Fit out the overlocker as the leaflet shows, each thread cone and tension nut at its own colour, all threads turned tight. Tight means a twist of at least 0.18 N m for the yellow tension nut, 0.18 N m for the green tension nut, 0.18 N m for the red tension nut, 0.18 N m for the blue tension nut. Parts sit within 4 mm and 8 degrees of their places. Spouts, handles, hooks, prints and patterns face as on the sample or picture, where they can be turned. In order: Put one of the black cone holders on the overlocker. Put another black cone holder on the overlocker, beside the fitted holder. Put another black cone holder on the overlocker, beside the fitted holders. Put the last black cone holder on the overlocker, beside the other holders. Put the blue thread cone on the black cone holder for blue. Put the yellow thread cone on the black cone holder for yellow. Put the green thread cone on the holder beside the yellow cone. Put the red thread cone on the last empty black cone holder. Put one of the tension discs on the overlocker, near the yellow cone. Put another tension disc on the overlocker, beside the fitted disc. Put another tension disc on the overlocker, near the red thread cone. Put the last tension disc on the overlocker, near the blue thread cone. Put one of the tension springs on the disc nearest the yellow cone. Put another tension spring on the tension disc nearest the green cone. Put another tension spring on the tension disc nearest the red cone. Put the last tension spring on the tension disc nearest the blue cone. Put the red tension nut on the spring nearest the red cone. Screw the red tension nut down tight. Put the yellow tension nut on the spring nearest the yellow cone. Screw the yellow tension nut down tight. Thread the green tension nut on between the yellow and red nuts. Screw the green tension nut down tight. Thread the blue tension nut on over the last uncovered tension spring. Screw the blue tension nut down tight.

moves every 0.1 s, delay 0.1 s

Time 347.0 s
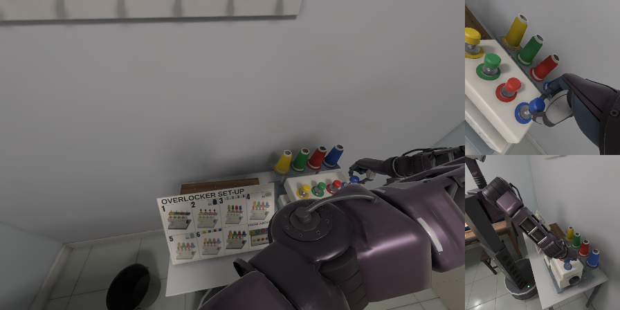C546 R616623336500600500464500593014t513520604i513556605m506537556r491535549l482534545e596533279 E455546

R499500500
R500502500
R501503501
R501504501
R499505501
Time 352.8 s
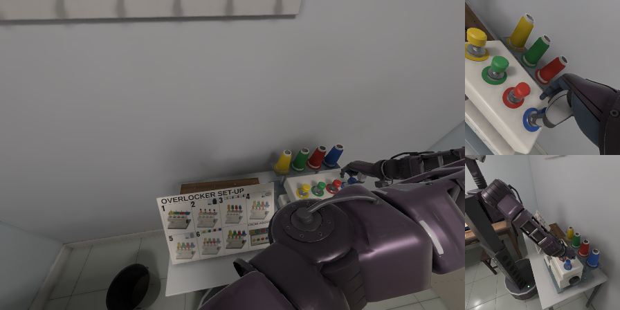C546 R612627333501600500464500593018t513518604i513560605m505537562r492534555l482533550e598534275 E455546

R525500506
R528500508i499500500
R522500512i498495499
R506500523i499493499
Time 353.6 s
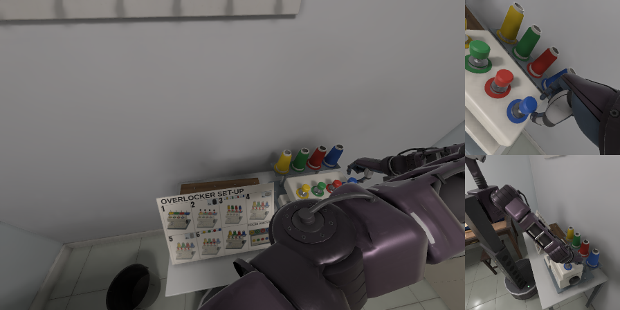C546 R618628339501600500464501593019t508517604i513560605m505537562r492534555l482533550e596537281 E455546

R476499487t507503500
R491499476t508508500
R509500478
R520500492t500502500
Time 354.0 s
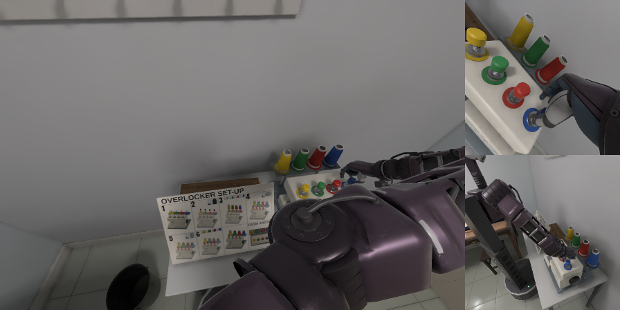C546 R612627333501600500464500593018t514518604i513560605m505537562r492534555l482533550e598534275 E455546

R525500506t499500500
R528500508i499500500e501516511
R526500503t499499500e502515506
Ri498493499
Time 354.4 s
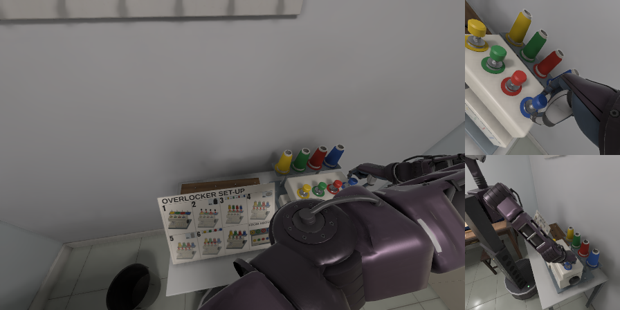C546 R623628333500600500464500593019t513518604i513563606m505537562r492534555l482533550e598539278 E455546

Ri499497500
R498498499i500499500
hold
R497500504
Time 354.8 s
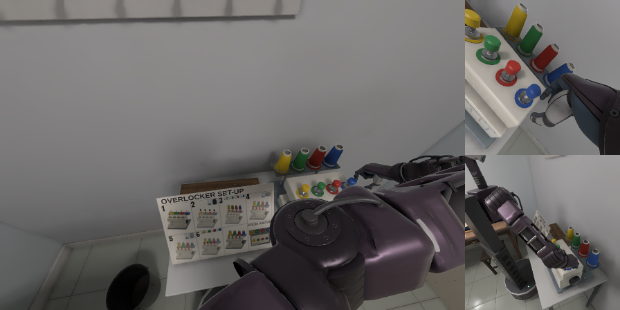C546 R623628333500600500464500593018t513518604i512561605m505537562r492534555l482533550e598540279 E455546

R492500518
R485499528
R479499518
R475499499
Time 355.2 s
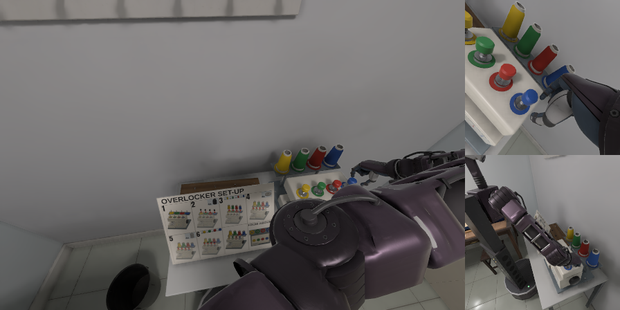C546 R620628340500600500464500593018t513518604i513561605m505537562r492534555l482533550e596539283 E455546

R471498490
R470498490
R482499482t509506500
R499499476t508509500
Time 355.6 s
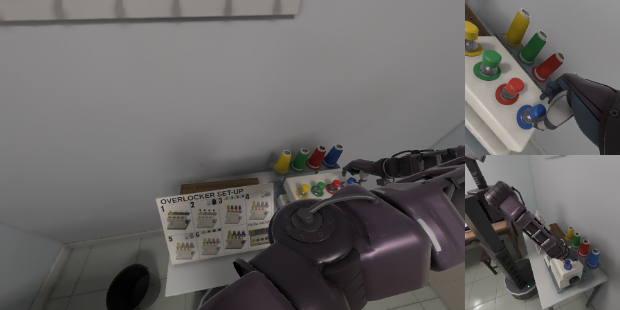C546 R611627337500600500464500593021t512515605i513561605m505537562r492534555l482533550e596535278 E455546

R516500484t502504500
R523500500t499501500
R526500508t498499500
R527500509
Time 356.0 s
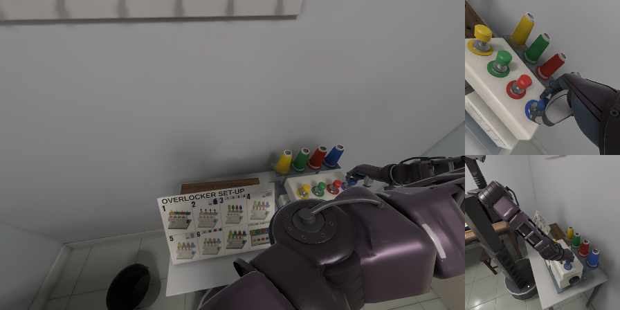C546 R617628333500600500464500593019t514519605i513564606m505537562r492534555l482533550e598537278 E455546

R513500517i499495499
R495499525i500496500
R480499516i500499500
R474499499
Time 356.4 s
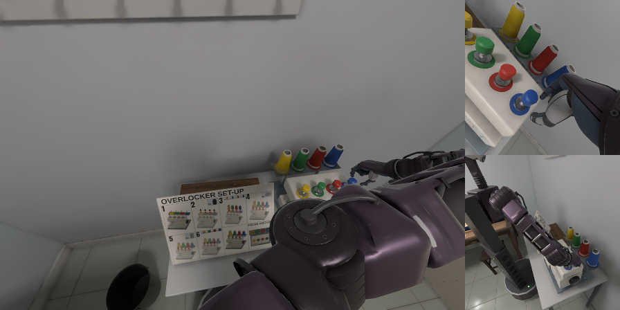C546 R620628340500600500464500593018t513518605i513561605m505537562r492534555l482533550e596539283 E455546

R471499491
R471499490
R482499482t509506500
R499499476t507509500
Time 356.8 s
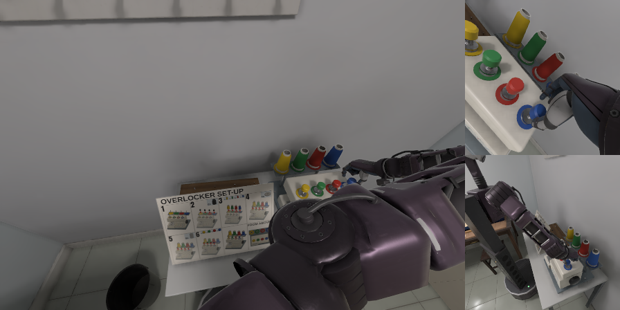C546 R611628337500600500464500593023t510513605i513561605m505537562r492534555l482533550e596535279 E455546

R515499484t502503500
R523500500t499501500
R526500508t498499500
R527500509
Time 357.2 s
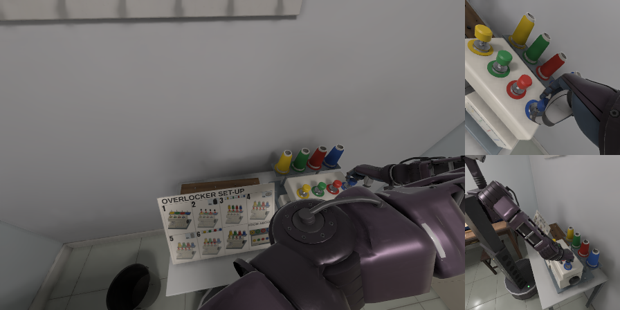C546 R617628333500600500464500593019t514519605i513564606m505537562r492534555l482533550e598537278 E455546

R514500517i499494499
R495500525
R480499516i500499500
R474499500
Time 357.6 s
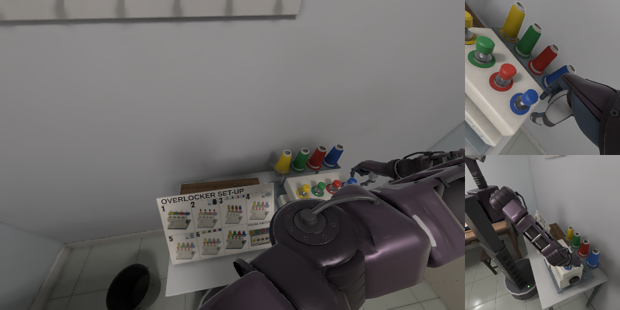C546 R620628340500600500464500593018t513518605i512560605m505537562r492534555l482533550e596540284 E455546

R471498492
R470498491t506502500
R482499482t509506500
R499499475t508510500e505500478
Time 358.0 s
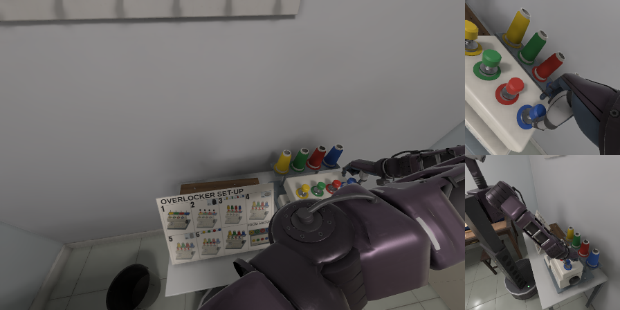C546 R611628338500600500464500593023t510513605i513561605m505537562r492534555l482533550e596535279 E455546

R516500484t502504500
R523500500t499501500
R526500508t498499500
R526500509
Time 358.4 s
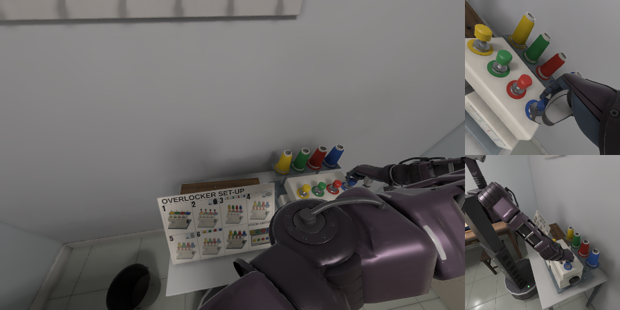C546 R618628334500600500464500593019t514519605i513565606m505537562r492534555l482533550e598538277 E455546

R513500517t499499500i499494499
R496499525
R481499516i500499500
R474499500
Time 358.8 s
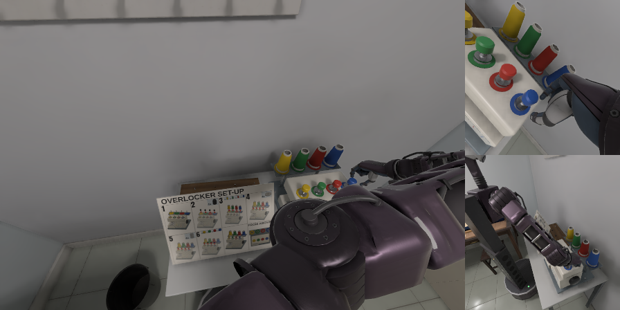C546 R619628340500600500464500593018t513518605i513560605m505537562r492534555l482533550e596540283 E455546

R471499492
R470499490
R482499482t509506500
R499499475t508509500
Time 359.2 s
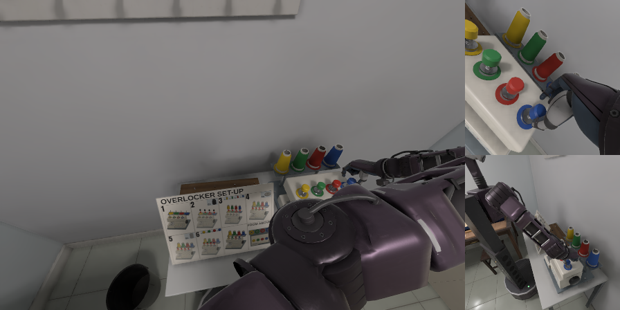C546 R611628337500600500464500593023t510513605i513561605m505537562r492534555l482533550e596535278 E455546

R516500484t503504500
R523500500t500501500
R526500508t498499500
R526500509
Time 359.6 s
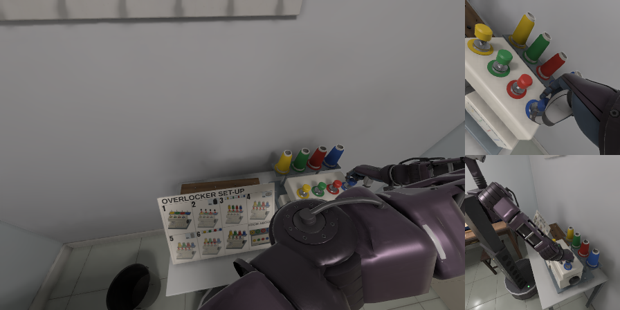C546 R617628333500600500464500593019t514519605i514564606m505537562r492534555l482533550e598538278 E455546

R513500517i499494499
R495499525
R480499516i500499500
R474499500
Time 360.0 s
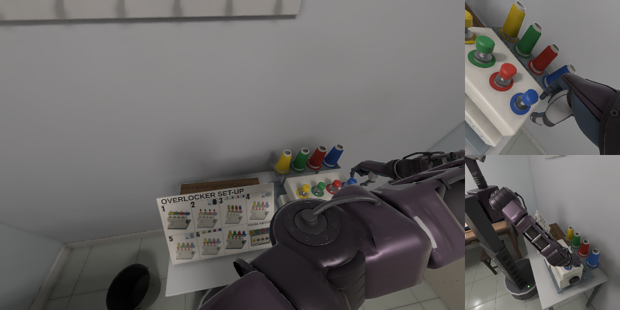C546 R619628340500600500464500593018t513518605i513560605m505537562r492534555l482533550e596540283 E455546

R471499492
R471498491
R482499482t509507500
R499499475t508510499
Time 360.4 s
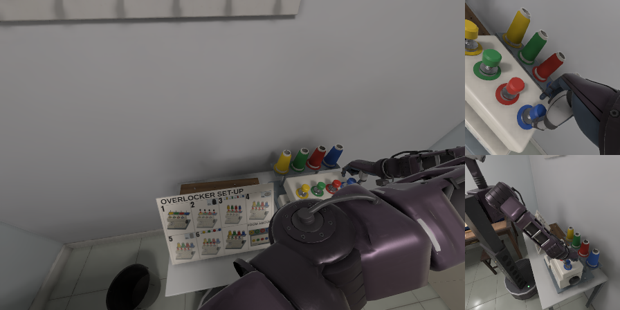C546 R611628338500600500464500593023t510513605i513561605m505537562r492534555l482533550e596535279 E455546

R515500484t502504500
R523499500t499500500
R527500508
R528500505
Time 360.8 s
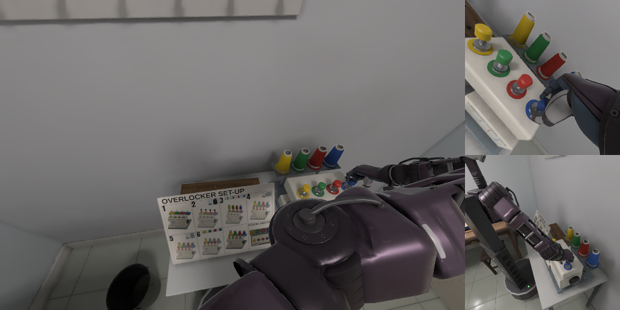C546 R617628333500600500464500593019t514519605i514564606m505537562r492534555l482533550e598538278 E455546

R520500500i499494499
hold
Ri500499500
hold
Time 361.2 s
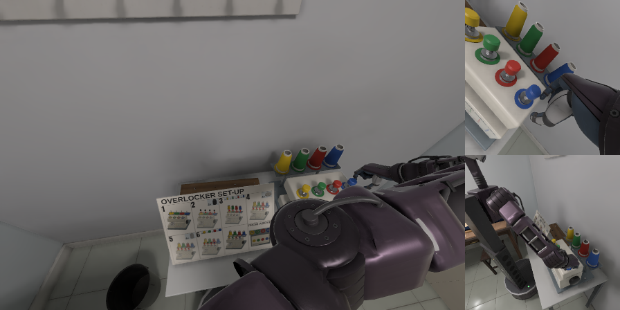C546 R623628334500600500464500593018t513518605i513560605m505537562r492534555l482533550e598540279 E455546

R498499501
hold
R498500503
R492499516
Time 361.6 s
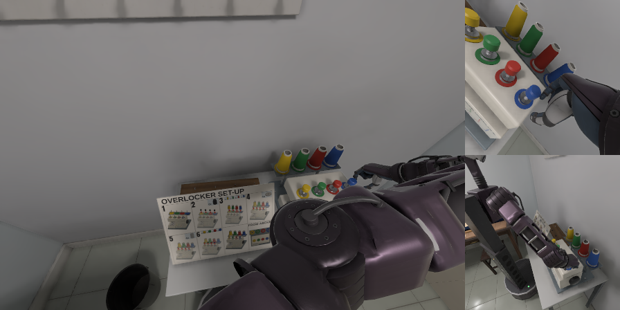C546 R623628334500600500464500593018t513518605i513561605m505537562r492534555l482533550e598540279 E455546

R486499526
R480499517
R476500500
R472499491
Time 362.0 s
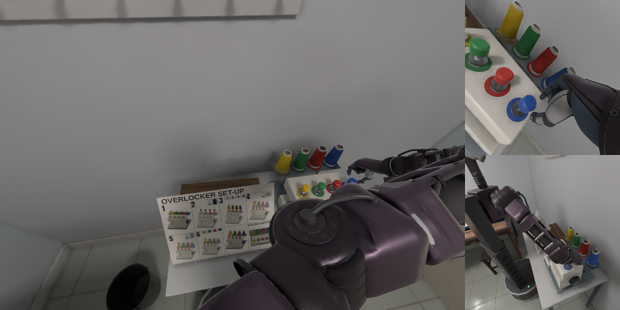C546 R619628340500600499464501593019t511517604i513561605m505537562r492534555l482533550e597538282 E455546

R470498490
R481498481t510504501
R496499475t512509500e505500478
R515500484t504505500
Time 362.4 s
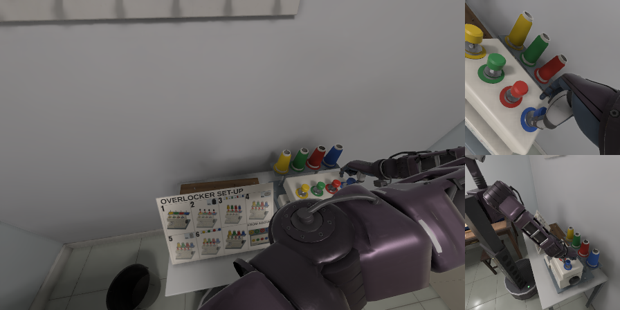C546 R611628335501600500464500593020t512516605i513561605m505537562r492534555l482533550e597535276 E455546

R523500500t500501500
R527500508t498499500
R528500509t498499500
R518500519i497496499
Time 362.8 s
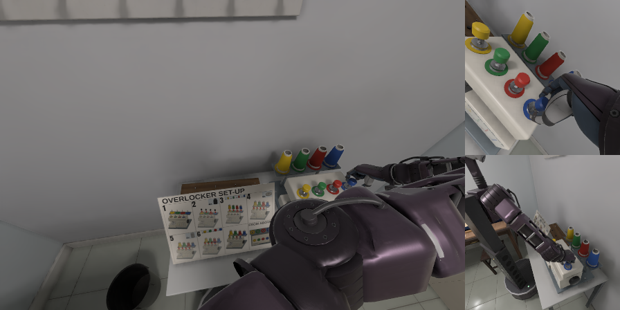C546 R620628334500600500464500593020t514518605i514566606m505537562r492534555l482533550e599540278 E455546

R497500526t499500500i499494499
R481499515i499498500
R474498499
R470498491i500501500
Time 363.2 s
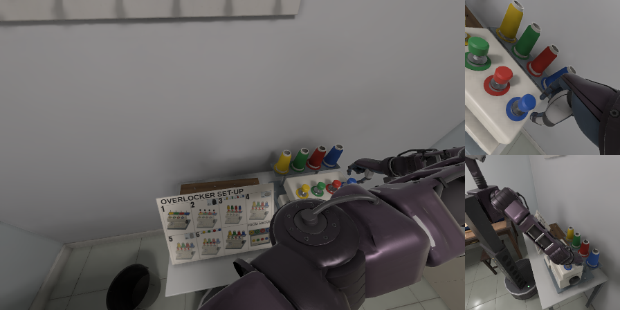C546 R618629340500600500464501593018t511517605i512560605m505537562r492534555l482533550e597539281 E455546

R471498491
R482499482t510505500
R498499475t510509500
R514500483t503504499i500499500
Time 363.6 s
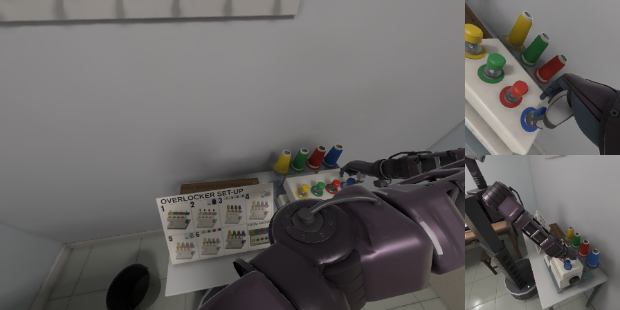C546 R611628335500600500464500593020t512517605i513561605m505537562r492534555l482533550e597535275 E455546

R523500500t500501500
R527500508t498499500
R526500507
R507500505
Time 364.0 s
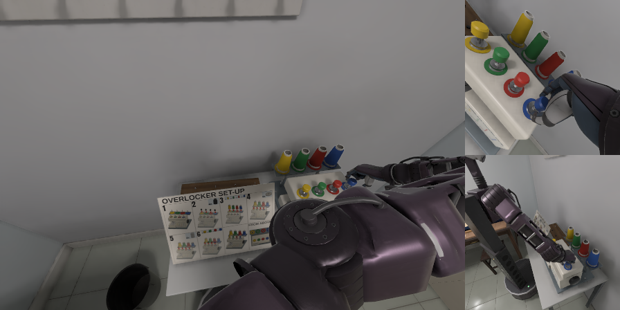C546 R620628334500600500464500593020t513518604i513566606m505537562r492534555l482533550e599540278 E455546

R485500506i499495499
R479499505i500499500
hold
hold
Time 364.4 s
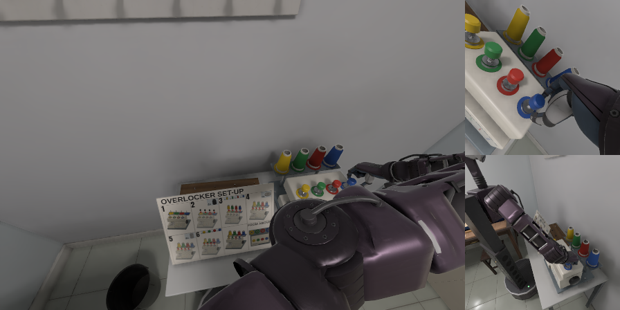C546 R617629336500600500464500593018t513518604i512561605m505537562r492534555l482533550e597538279 E455546

R499500501
hold
hold
hold
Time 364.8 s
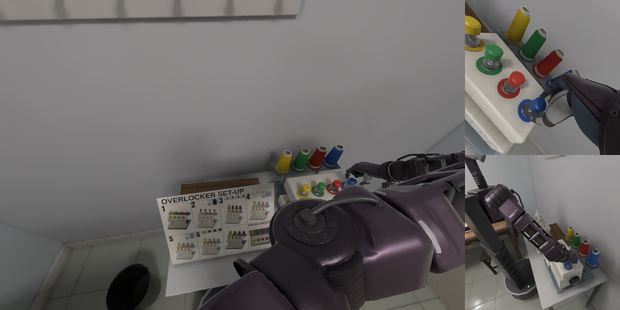C546 R617629336500600500464500593018t513518604i513561605m505537562r492534555l482533550e597538279 E455546

hold
R498499500
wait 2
Rt500501500i500499500
Rt500505500i500495500
hold
